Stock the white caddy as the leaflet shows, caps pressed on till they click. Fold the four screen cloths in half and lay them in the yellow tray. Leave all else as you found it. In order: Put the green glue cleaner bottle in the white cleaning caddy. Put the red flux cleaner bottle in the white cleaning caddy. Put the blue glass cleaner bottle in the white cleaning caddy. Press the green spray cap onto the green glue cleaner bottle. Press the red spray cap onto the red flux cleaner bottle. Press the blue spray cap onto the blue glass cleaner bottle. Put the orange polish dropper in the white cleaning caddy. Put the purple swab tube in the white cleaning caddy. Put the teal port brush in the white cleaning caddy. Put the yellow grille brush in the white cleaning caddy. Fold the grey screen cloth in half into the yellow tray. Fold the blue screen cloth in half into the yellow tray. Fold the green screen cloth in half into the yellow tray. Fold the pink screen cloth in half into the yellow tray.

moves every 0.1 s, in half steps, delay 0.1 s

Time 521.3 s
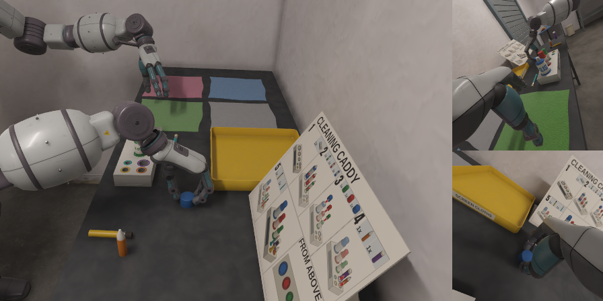C533 R482650420500600500600500503029t522531653i530582655m506581654e357604362 L440632544514596478450526582119t521514652i530370654m506370654e313602594

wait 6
R500480500e503490490
R500460500
R500436500t500517496i499489497
R495428504502500499500
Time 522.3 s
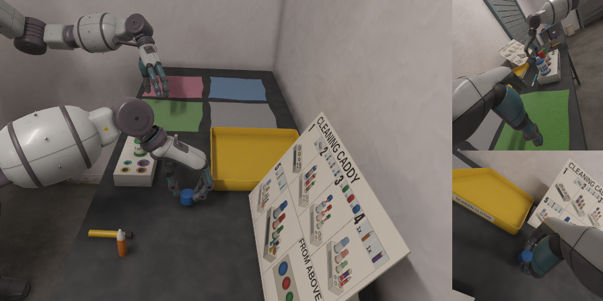C533 R482644420500600500600500503029t522531653i530582655m506581654e359602361 L440632544514596478450526582119t521514652i530370654m506370654e313602594

R491426511t501518496i499488497m500493498
R487434524t501520495i500487496m500492497
R480448541t502523494i500485496
R475458555m501492497
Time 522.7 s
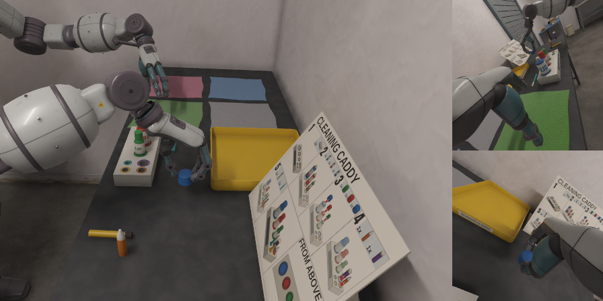C533 R480630423501600501600499503029t521531653i530581654m505580654e361600361 L440632544514596478450526582119t521514652i530370654m506370654e313602594

R469466564t501520494i499487496e514500521
R466470567t501515496i499490497m501494498e512500523
R465472569t501518496i499489497m500493498
R463472572t501519495
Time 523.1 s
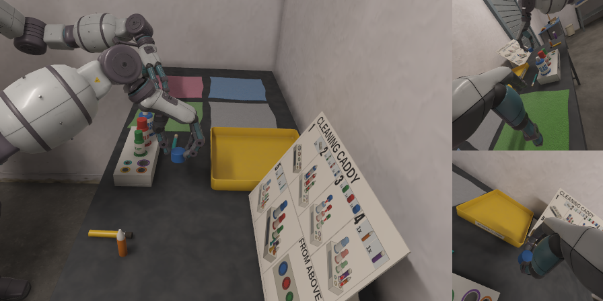C533 R475623435501600500600499503029t521531653i530581654m506580654e362600364 L440632544514596478450526582119t521514652i530370654m506370654e313602594

R465472569t502522494i499487496m500492497
R465472571t502523494i499486496m501492497
R465472571t501516496i499490497m501494498
R463472572
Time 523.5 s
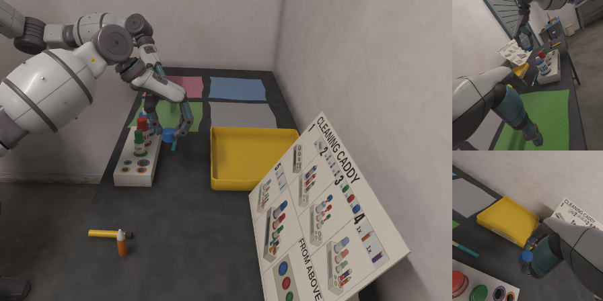C533 R467617450501600500600499503029t521531653i530581655m505580655e365602372 L440632544514596478450526582119t521514652i530370654m506370654e313602594

R465472569e517498538
R465476569t501517496
R463482570t501519495i500488496m500493497
R459486571t502520495i500487496
